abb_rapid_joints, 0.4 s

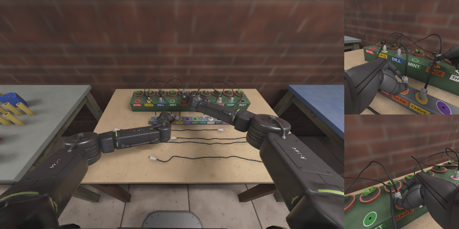R joints 70 21 -90 63 14 -42 138, 742 -77 914, 53 54 -66, 75 -66 6, 4, tips 13 28 104, 14 49 105, 5 38 52, -8 36 47, -18 36 43. L joints 57 21 -90 87 -8 -66 151, 622 9 869, 58 -52 -63, -73 -67 -12, 2, tips 13 -30 104, 13 -52 105, 5 -37 52, -9 -36 47, -18 -35 42. Torso joints 740. Base. Camera 135 0 1409, 68 1 -73, 1 -100 0
T_ROB_R: MoveAbsJ [69.7,20.6,-89.6,63.5,13.8,-41.9,138.0], vmax, fine, tool0;
T_ROB_R: g_MoveTo 3.6;
T_ROB_R: Set_thumb [13.1,27.6,104.3];
T_ROB_R: Set_index [13.9,49.1,105.3];
T_ROB_R: Set_middle [5.2,38.3,52.3];
T_ROB_R: Set_ring [-8.5,35.9,46.5];
T_ROB_R: Set_little [-18.4,35.6,42.7];
T_ROB_L: MoveAbsJ [57.0,21.5,-89.7,87.5,-8.3,-65.7,151.0], vmax, fine, tool0;
T_ROB_L: g_MoveTo 2.1;
T_ROB_L: Set_thumb [12.9,-29.8,103.8];
T_ROB_L: Set_index [13.0,-51.6,104.7];
T_ROB_L: Set_middle [5.2,-37.4,52.5];
T_ROB_L: Set_ring [-8.9,-36.1,46.8];
T_ROB_L: Set_little [-18.3,-35.4,42.4];
Set_torso [739.5];
Set_base [0.0,0.0,0.0];

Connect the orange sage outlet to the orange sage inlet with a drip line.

T_ROB_R: MoveAbsJ [69.0,20.3,-89.6,62.6,12.9,-41.2,138.5], vmax, fine, tool0;
T_ROB_R: g_MoveTo 0.0;
T_ROB_R: Set_thumb [13.3,38.8,100.9];
T_ROB_R: Set_index [15.2,39.1,102.2];
T_ROB_R: Set_middle [5.2,37.9,52.7];
T_ROB_R: Set_ring [-8.9,35.3,47.0];
T_ROB_R: Set_little [-17.9,35.1,42.9];
T_ROB_L: MoveAbsJ [55.3,20.9,-88.3,86.3,-9.8,-65.0,150.4], vmax, fine, tool0;
T_ROB_L: g_MoveTo 0.0;
T_ROB_L: Set_thumb [13.2,-39.4,100.6];
T_ROB_L: Set_index [14.1,-42.4,101.8];
T_ROB_L: Set_middle [5.1,-37.3,52.9];
T_ROB_L: Set_ring [-9.1,-36.3,46.5];
T_ROB_L: Set_little [-17.8,-34.9,42.8];
Set_base [-0.1,0.0,0.0];
